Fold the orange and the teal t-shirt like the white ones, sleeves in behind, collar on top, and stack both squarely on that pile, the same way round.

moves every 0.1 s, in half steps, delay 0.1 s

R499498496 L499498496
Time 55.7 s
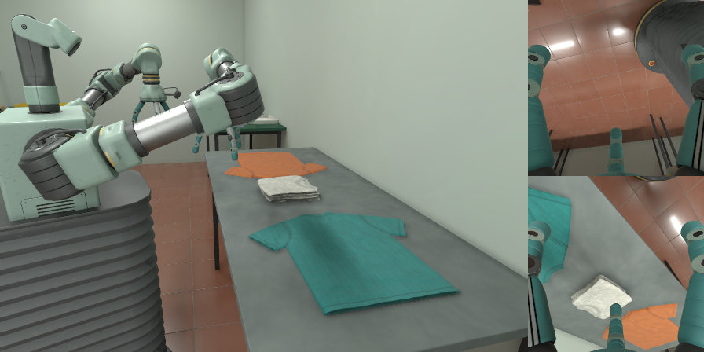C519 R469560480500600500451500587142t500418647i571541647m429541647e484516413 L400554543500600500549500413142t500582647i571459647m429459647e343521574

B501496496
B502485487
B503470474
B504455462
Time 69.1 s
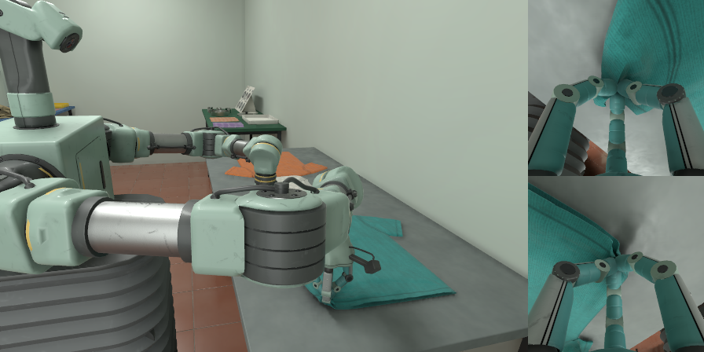C519 R532614386499600500402499479000t500495642i507502643m492501643e501544325 L500614453500600500598500521002t500510643i508497642m492497642e455562507

R479486494 L480484496
R475488493 L475486495
R468492491 L468488491
R460492492 L462490491
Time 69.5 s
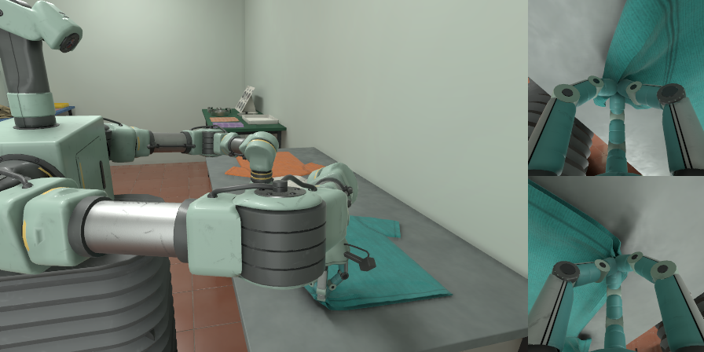C519 R529612386500600500402500479000t500495642i507502643m492501643e500542323 L497612453500600500598500521002t500510643i508497642m492497642e454560508

R453492490 L455490489
R448492489 L448490489
R443494487 L443492487
R441496487 L441494487
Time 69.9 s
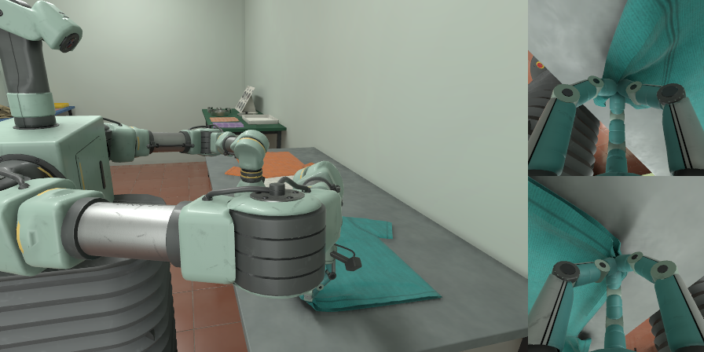C519 R522611384500600500402500479000t500495642i507502643m492501643e499542319 L490610451500600500598500521002t500510643i508497642m492497642e453561509

R441496485 L441494485
R443496487 L443494487
R448496487 L446496488
R453496490 L451496491
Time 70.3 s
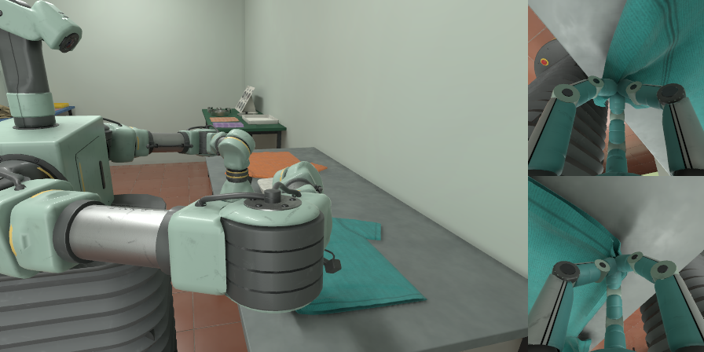C519 R513611382500600500402500479000t500495642i507502643m492501643e498542314 L481610449500600500598500521002t500510643i508497642m492497642e451561511

R458496493 L457498491
R462498493 L463496491
R468498493 L468498491
R472498492 L473498494
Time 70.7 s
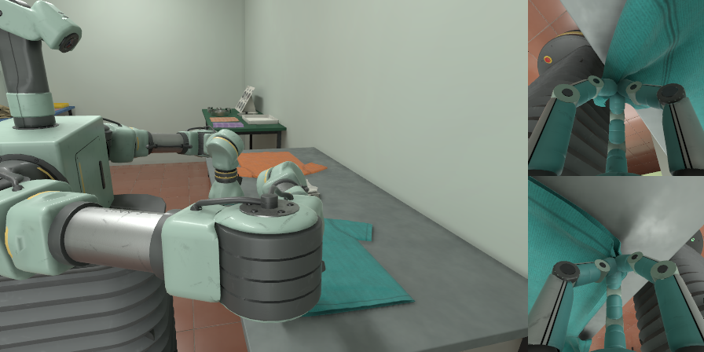C519 R506611381500600500402500479000t500495642i507502643m492501643e497542312 L474610448500600500598500521002t500510643i508497642m492497642e449562512

L482498495
R489498497
hold
hold
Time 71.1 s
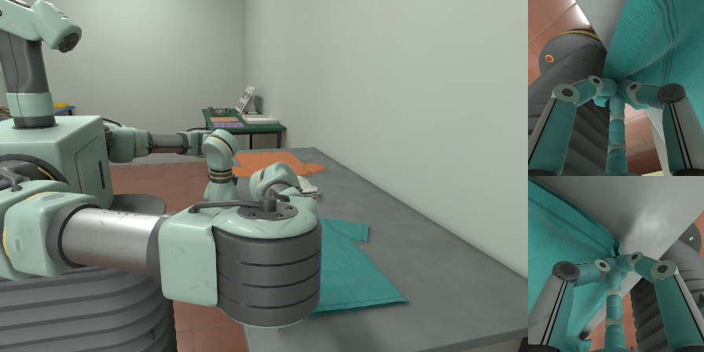C519 R503611380500600500402500479000t500495642i507502643m492501643e497542311 L471610447500600500598500521002t500510643i508497642m492497642e449563512

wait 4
R498494501 L500492500
R500492500501500502500 L503484501
R500490500499500504500 L504478501
R502492499 L507476502501500502500
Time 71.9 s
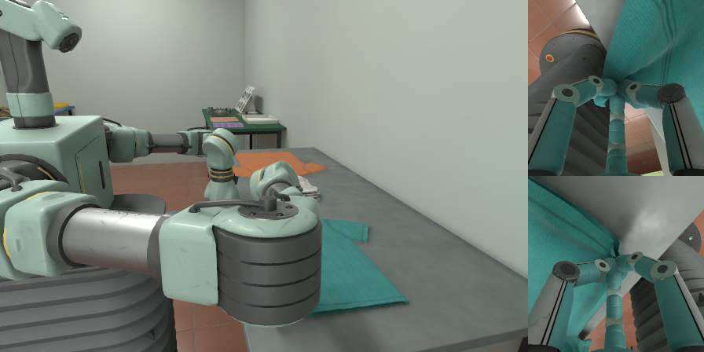C519 R503611380499600500402499479000t500495642i507502643m492501643e497542311 L471609447500600500598500521002t500510643i508497642m492497642e449562512

R502492499498500507500 L509476501499500503500
R504490501 L511474503499500504500
R504490501498500507500 L513472502
R505488503498498507500 L516470503499500503500
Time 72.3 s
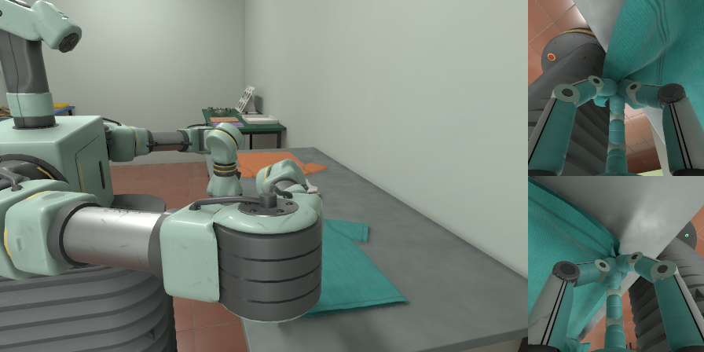C519 R504610380495600499402495479000t500495642i507502643m492501643e497541311 L473605448498600500598502521002t500510643i508497642m492497642e450560512

R507488502499500509500 L523468505499500503500
R509488501499500509500 L527468506499500504500
R511488503499500509500 L534468508499500504500
R514488504497500511500 L540468508499500504500
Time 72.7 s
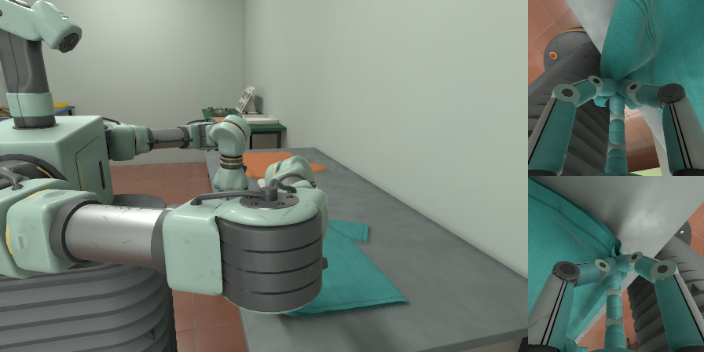C519 R505608380491600498403490479000t500495642i507502643m492501643e498540313 L477600448496600499598504521002t500510643i508497642m492497642e451556512

R516490503497500511500 L547468510499500504500
R518490505498500513500 L554470512499500504500
R520492504498500513500 L561474514499500504500e520478479
R525494505498500513500 L568480514499500504500
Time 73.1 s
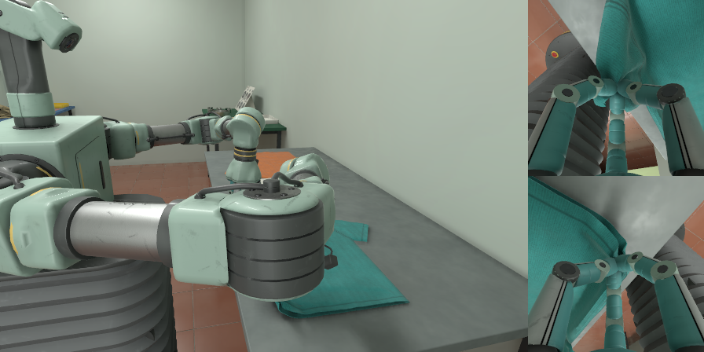C519 R508607381484599497404483479000t500495642i507502643m492501643e498539315 L485595450493600499597507521002t500510643i508497642m492497642e453551510

R525496505496500514500 L573486517499500504500
R527498506496500514500 L575492518499500504500
R527500506496500514500 L577498517500500506500
R527502506496500514500 L577504517498500507500
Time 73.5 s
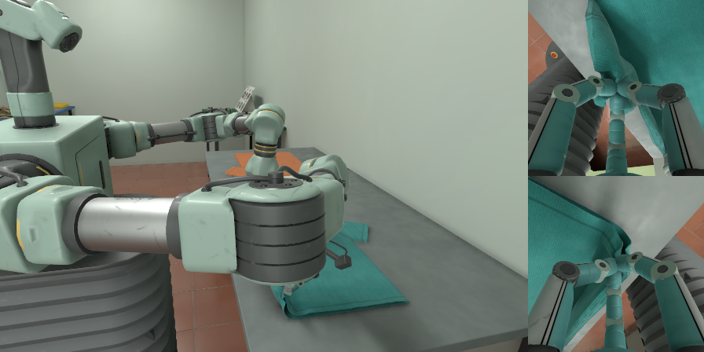C519 R512606382475597495405475479000t500495642i507502643m492501643e500539320 L498593453489599498597511521002t500510643i508497642m492497642e457547506

R525504507498500513500 L576512515
R523506505498500513500 L573520517499500504500
R523508505497500511500 L568524516499500504500
R520510504497500511500 L561528514
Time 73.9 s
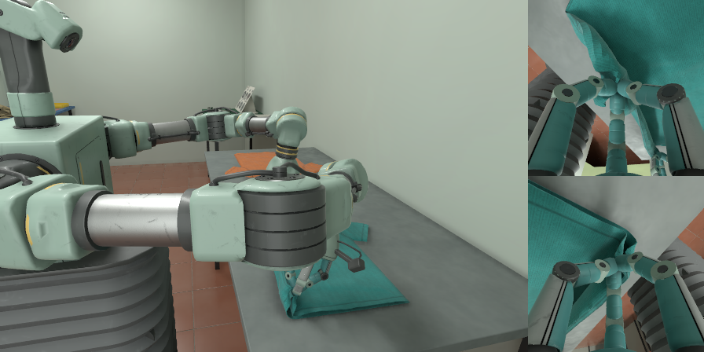C519 R517607383468594493408467480000t500495642i507502643m492501643e501539326 L510596456485599497597515521002t500510643i508497642m492497642e462545500

R518510505497500511500 L554530512499500503500
R516510503497500511500 L547534510499500503500
R514510504497500511500 L541534510499500504500
R511510503497500509500 L534534508
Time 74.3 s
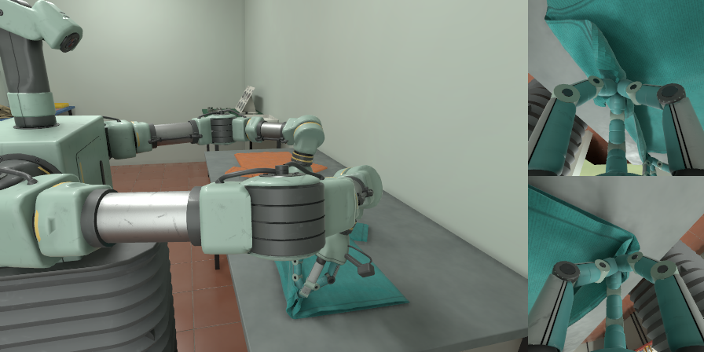C519 R520609384461592492410460480000t500495642i507502643m492501643e502541332 L520601458483598496596518521002t500510643i508497642m492497642e466546493

R509510501497500509500 L527532506501500502500
R506510500498500507500 L523530505501500502500
R504508501498500507500 L516526505499500503500
R503508501498500507500 L514524504499500503500
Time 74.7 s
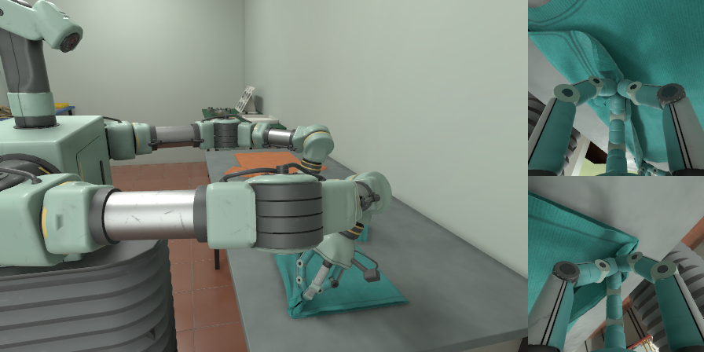C519 R522611384456589491413455481000t500495642i507502643m492501643e502542337 L525607459480598496596520521002t500510643i508497642m492497642e469549487

R503506501498500507500 L509522503
R500506500 L507522502501500502500
R500504500499500504500 L504520501
R499504498499500504500 L504516501501500502500
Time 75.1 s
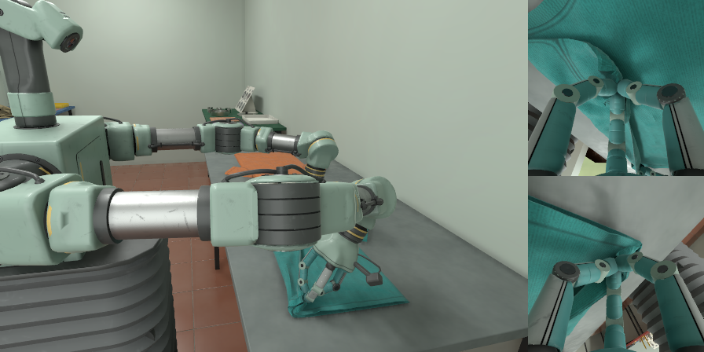C519 R523613384453588490414452481000t500495642i507502643m492501643e502544341 L527611459479598495595522521002t500510643i508497642m492497642e471551483

L502510499
hold
hold
hold
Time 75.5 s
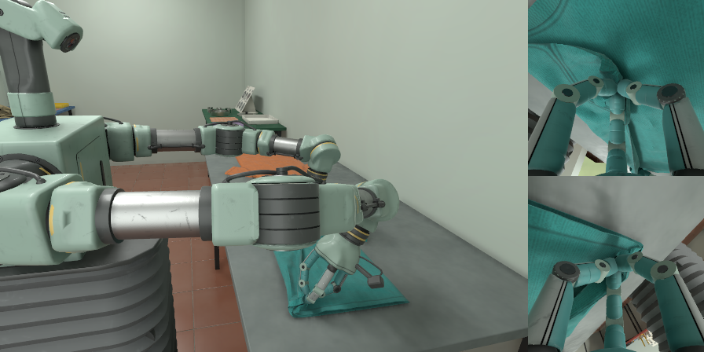C519 R523613384451587489415450482000t500495642i507502643m492501643e502545342 L528613459478597496595522521002t500510643i508497642m492497642e472552480

hold
hold
R496498499
L494496500
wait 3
R497498499499500504500 L494496500499500503500
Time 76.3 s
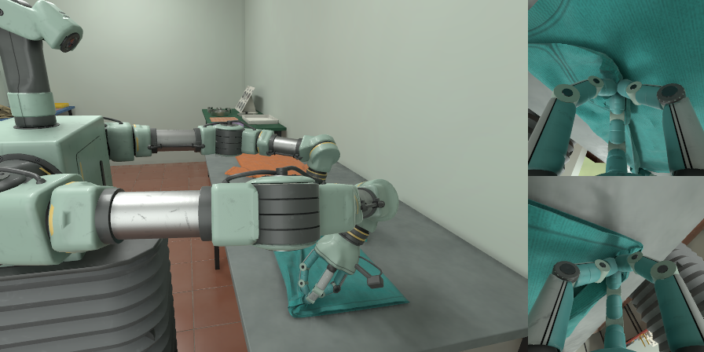C519 R523613384451587489415450482000t500495642i507502643m492501643e502545342 L528613460478598496595522521002t500510643i508497642m492497642e472552481

R502498499499500509500 L491496499498500507500
R506498500497500516500 L484494497497500511500
R509496501495500518500 L480494496498500513500
R509496501495498518500 L480494496497500511500
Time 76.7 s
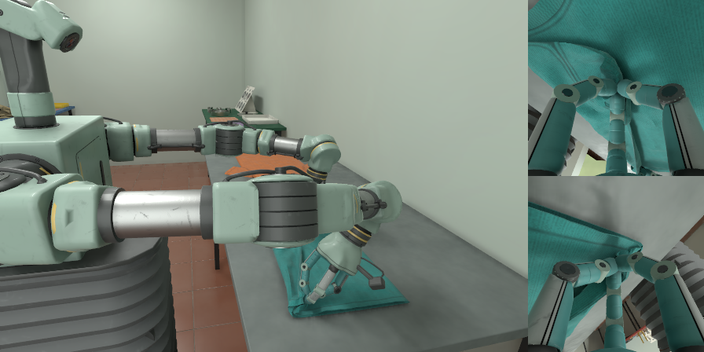C519 R524613384448584489417446482000t500495642i507502643m492501643e502546346 L527613459475597495595525520002t500510643i508497642m492497642e473552479

R506496498495498518500 L482494495497500511500
R503496497495498516500 L484494497497500509500
R498494501497500511500e474572601 L484494497499500509500
R496492506e476560575 L484494497499500509500
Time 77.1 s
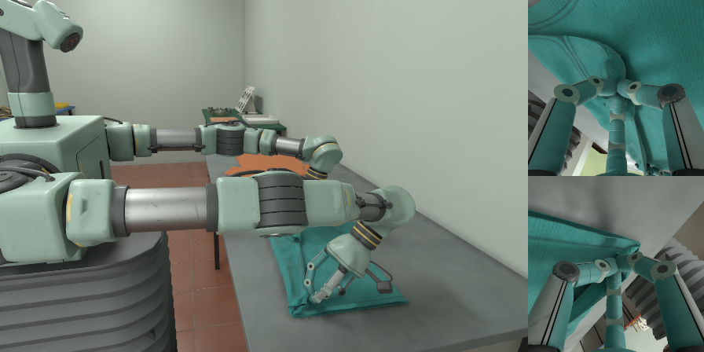C519 R526613384438577486424437484000t500495642i507502643m492501643e500551360 L525612459469595493593532520002t500510643i508497642m492497642e473551477

Re484540541
hold
L493496498
hold
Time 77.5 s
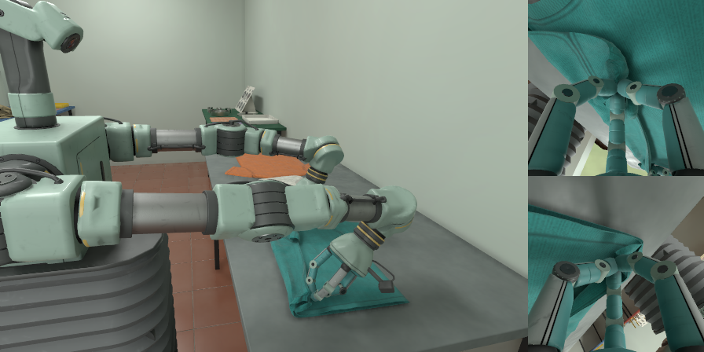C519 R526613385437576486426435484000t500495642i507502643m492501643e497559370 L523612459465593493591536520002t500510643i508497642m492497642e474551476

hold
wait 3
L493498498
hold
hold
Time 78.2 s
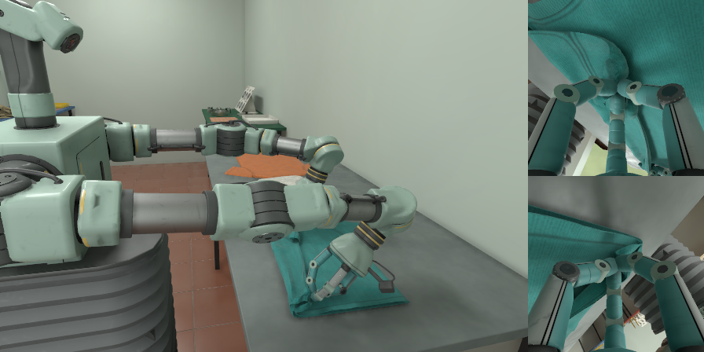C519 R526613385437576486426435484000t500495642i507502643m492501643e497559370 L523612459465593493591536520002t500510643i508497642m492497642e474551476

hold
R482500483497500503500e515476455 L489492497499500498500
R479496488501500496500e528446411 L482484495501500496500
R477488493504500486500 L473472494501500491500
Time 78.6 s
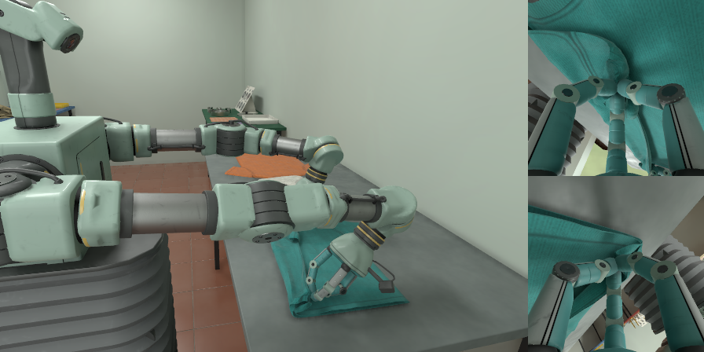C519 R526613385436576486426435484000t500495642i507502643m492501643e497558370 L523612459465594493591535520002t500510643i508497642m492497642e473551477

R476476504509500474500 L465458490503500489500
R468476500509502470500 L452450488503500484500
R461478496508502466500 L441446487504500480500
R458478493507502464500 L432440486505500477500
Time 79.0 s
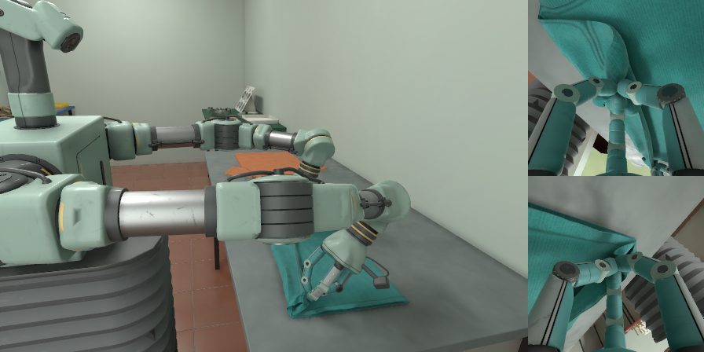C519 R523611384444582487420443482000t500495642i507502643m492501643e502547348 L518607457471595494593530520002t500510643i508497642m492497642e469549487

R456476493509500462500 L427438483505500477500
R455478491509500463500 L426440484503500478500
R455480491508500466500 L427446483504500480500
R462484491507500470500 L434456485503500484500
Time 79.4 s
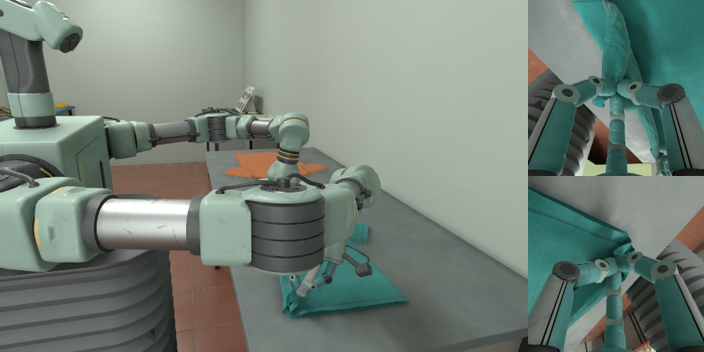C519 R517608383463593492410462480000t500495642i507502643m492501643e501544328 L507597455484599497596516521002t500510643i508497642m492497642e461546500

R467486494505500475500 L443464487503500489500
R475490495505500482500 L455474489501500491500
R480492496504500486500 L464480493500500494500
R487494498 L477488495501500496500
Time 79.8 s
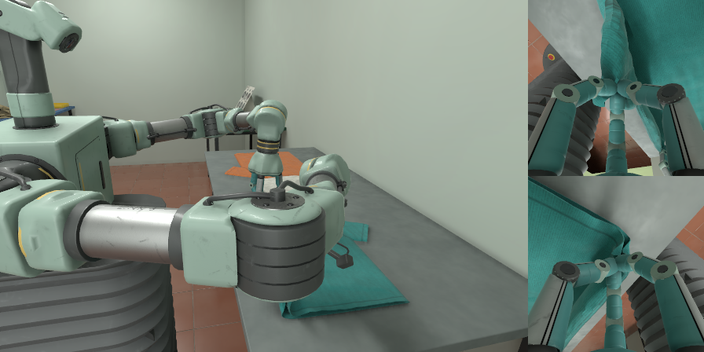C519 R512606382478597495405478479000t500495642i507502643m492501643e500543319 L498591453493600499597507521002t500510643i508497642m492497642e456544506

R491496497501500496500 L487492498
hold
hold
hold
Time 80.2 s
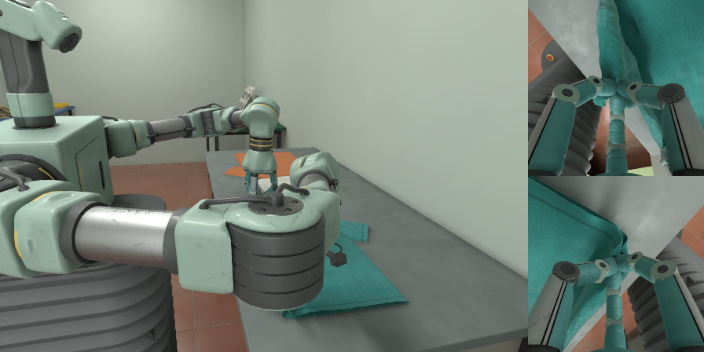C519 R511606382482598496404482479000t500495642i507502643m492501643e499543317 L495590452495600499598505521002t500510643i508497642m492497642e455544507

hold
hold
L500498500
L502498499
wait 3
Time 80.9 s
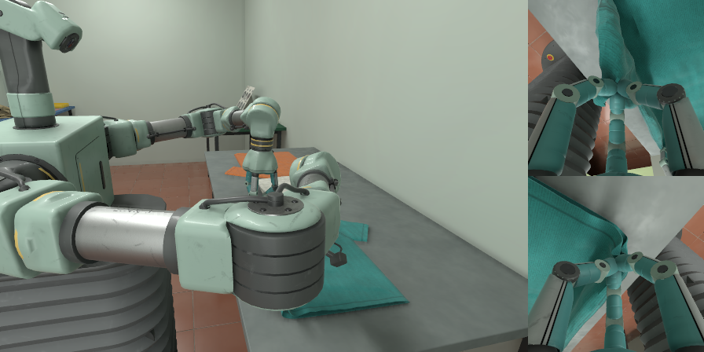C519 R511606382482598496404481479000t500495642i507502643m492501643e499543317 L496590453495600499598505521002t500510643i508497642m492497642e456544507

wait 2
R500498500
L500502500
R503500501501500502500 L502504499
R503500501 L504508501
R505502503499502504500 L507510502499500503500
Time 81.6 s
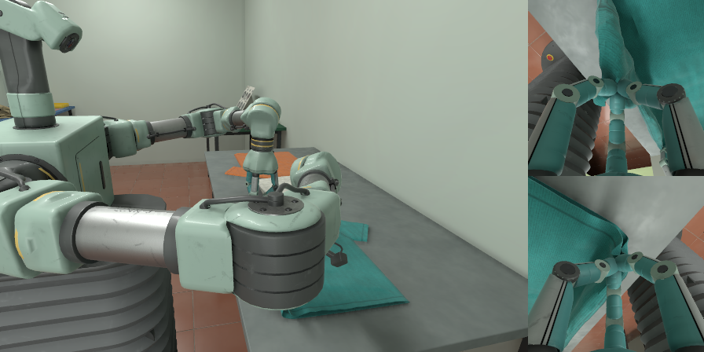C519 R511606382482598496404481479000t500495642i507502643m492501643e499543317 L496590453495600499598505521002t500510643i508497642m492497642e456544507

R507502502497502505500 L511516503
R511504503498502507500 L516520503499500504500
R516504503499500509500 L523526505500500506500
R525508505499500511500 L534536508499500509500
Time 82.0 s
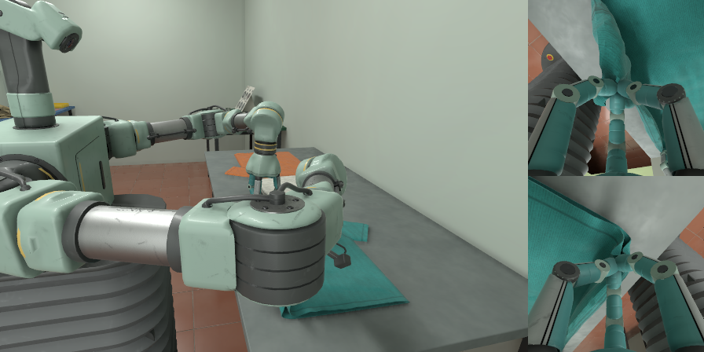C519 R513606382479598496405478480000t500495642i507502643m492501643e500544319 L498593453493600498597507521002t500510643i508497642m492497642e456545506

R529510505497500511500 L545546509496500514500
R538514507496500514500 L557556513495500516500
R540514508497500516500 L566558515495500518500
R541514510497500516500 L566554515497500516500
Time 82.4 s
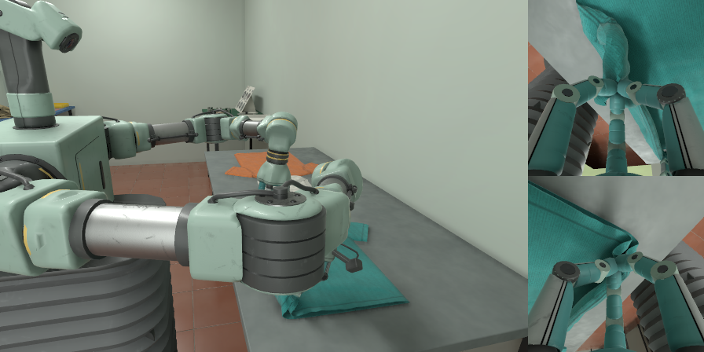C519 R517608383472596494406472480000t500495642i507502643m492501643e501544324 L505600454486599497597515521002t500510643i508497642m492497642e460548502

R537514509496500514500 L561546512497500516500
R532512507495500512500 L552538511497500511500
R527512506497500511500 L545530511499500511500
R523510505499500509500 L537524509499500509500
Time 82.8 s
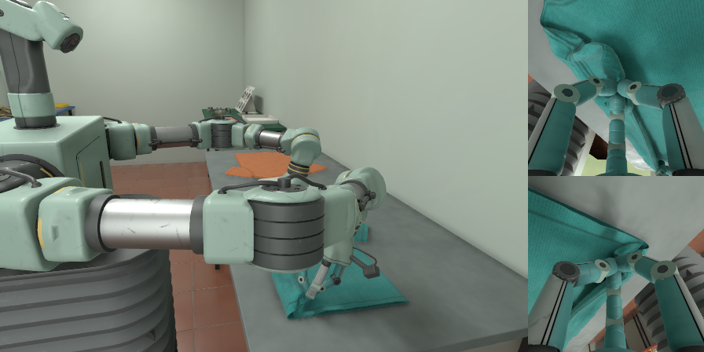C519 R524611385463593492409463481000t500495642i507502643m492501643e502545334 L515609457476597494595525521002t500510643i508497642m492497642e466550493

R518508505499500509500 L532516507
R514504504 L525512505499500504500
R511502503497500505500 L518508505
R509502501499500504500 L514506504499500503500
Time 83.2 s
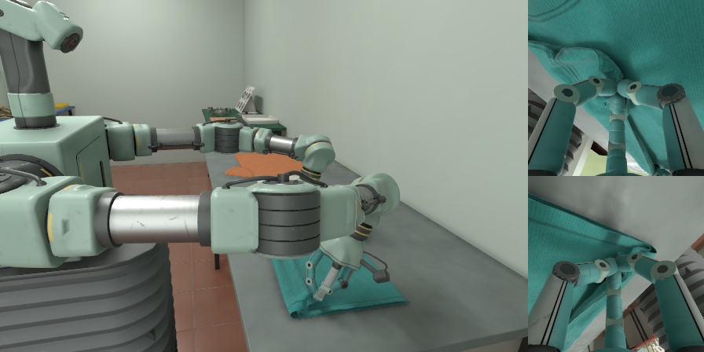C519 R528613385458590491412457481000t500495642i507502643m492501643e502546341 L521613458472596494593529520002t500510643i508497642m492497642e471551484

R506502500 L511502503
hold
hold
R496498499
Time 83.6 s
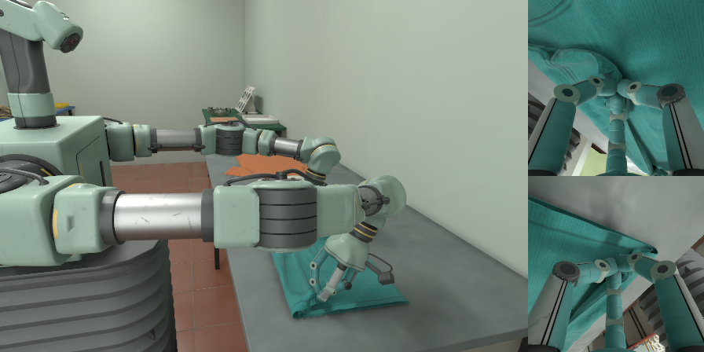C519 R530613386456590491412455481000t500495642i507502643m492501643e502547345 L524614459470595493593531520002t500510643i508497642m492497642e473551479

hold
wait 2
R500498500
R504500501499500498500 L496498499
R509500501
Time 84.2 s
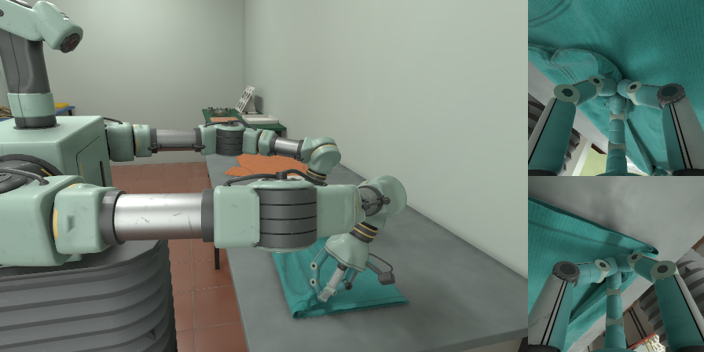C519 R530614386456590491412456481000t500495642i507502643m492501643e502547345 L524614459470595493593530520002t500510643i508497642m492497642e473551479

R511500503501500496500
R511498501
R509496501501500496500t500514491i476488482m524489482
R507496502501500496500t500513492i478489484m523490484
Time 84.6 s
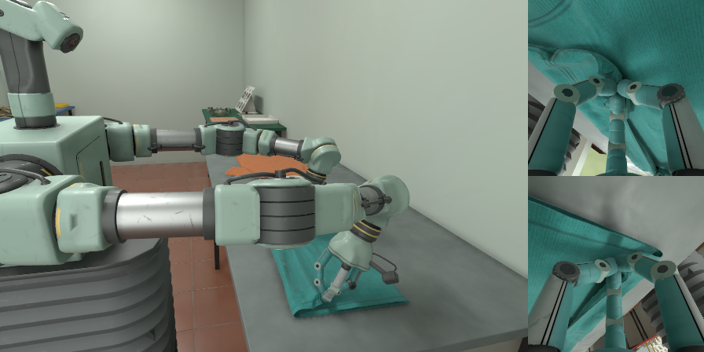C519 R532614386458590491412457481000t500495642i507502643m492501643e502547347 L524614459470595493593530520002t500510643i508497642m492497642e473551479

R505496503t500512492i478490484m522491484 L498496501t500484490i478511483m522511483
R506494500501500496500t500508496i484493490m517494490 L500496500t500485491i479510485m521510485
R504494501501500496500t500497501i496500498m504501498 L503494501t500486492i480510486m520510486
R506492500501500496500t500490504i505505503m495506503 L504492499t500490495i485507491m515507491
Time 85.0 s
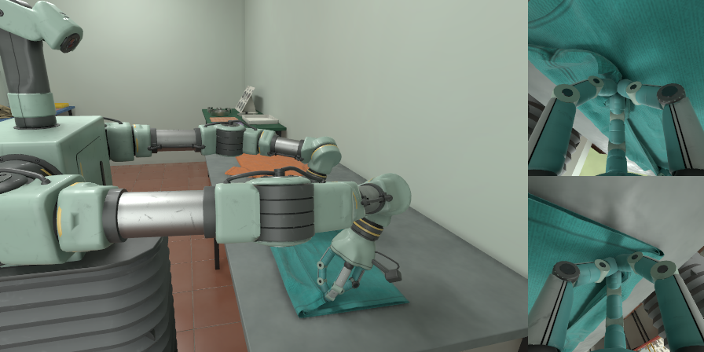C519 R534614387460591492411459481000t500495643i508502644m492502644e502547349 L525614459470595493593530520002t500510643i508497642m492497642e473551479

R504492501501500496500t500488504i508507503m493507503 L504490501t500501501i498499500m502499500
R504490501503500495500t500489503i510507503m491507503 L504490501501500497500t500508503i508494504m492494504
R504490501502500493500i506504501m495504501 L505490503t500510503i510492504m490492504
R506486500502500493500t500496500i504502500m496503500 L504488501503500495500t500511502i512491503m488491503
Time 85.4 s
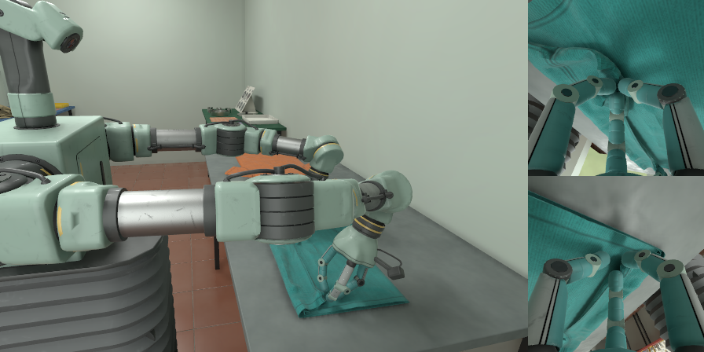C519 R536613387462592492410461481019t500482647i515509647m485509647e502547349 L526613459471595493593530520009t500514645i511495645m489495644e474551477

R507486502501500491500t500497500i503502500m497502500 L504486501t500505501i506496501m494496501
R507482502503500489500t500496500i503502500m496502500 L504482501502500493500t500504500i504498500m496498500
R507480502502500487500t500496500i503502500 L505480503501500491500t500504500i503498500m497499500
R506476500504500486500t500496500i503502500m497502500 L505476503503500489500t500503500
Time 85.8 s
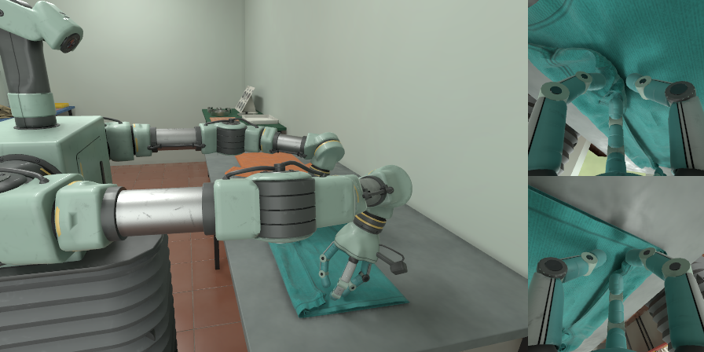C519 R538611388467594493408466480028t500478647i519511647m481511647e502545348 L528611459473596494594527521029t500522647i519489647m481489646e474549476

R509474501503500484500t500496500i504502500m497502500 L504474501503500489500t500504500i503498500m497498500
R509472501505500482500t500497500m497502500 L505472503502500487500i503499500m497498500
R509468503504500480500t500497500i504502500m496502500 L507470502503500484500t500504500i504498500m496498500
R509466501505500477500t500497500 L507468502503500482500
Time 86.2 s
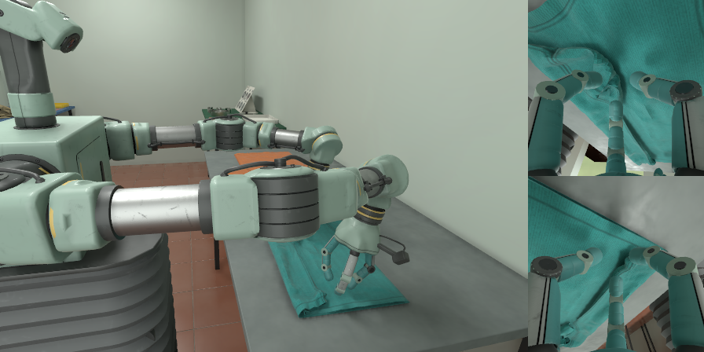C519 R540607388476597495405476480036t500474647i522513647m478513647e502542344 L530607460480598496596521521037t500527647i523487647m477487646e473547479

R507464502505500477500t500496500i503502500m496502500 L507464502505500482500t500504500i503498500m497498500e492496520
R509462501505500475500i503502500 L507462502505500482500i502499500e493492517
R509462501505500475500 L507462502505500482500i502499500m498499500e491494518
R507472502505500482500 L504472501502500487500
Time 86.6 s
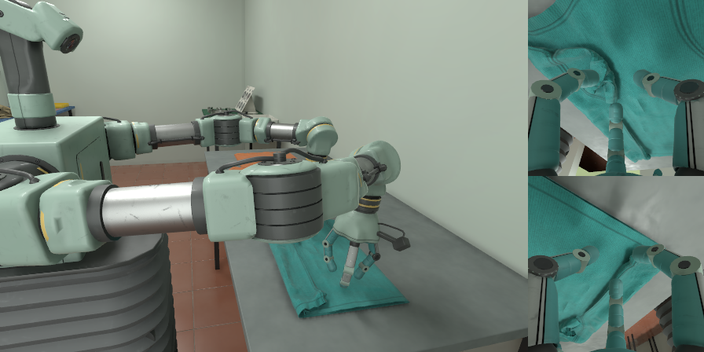C519 R542602388489599498403489479044t500470647i526515647m474515647e502539337 L532602460490599498597510521045t500531647i526485647m474485647e470545484

hold
L498496501
hold
hold
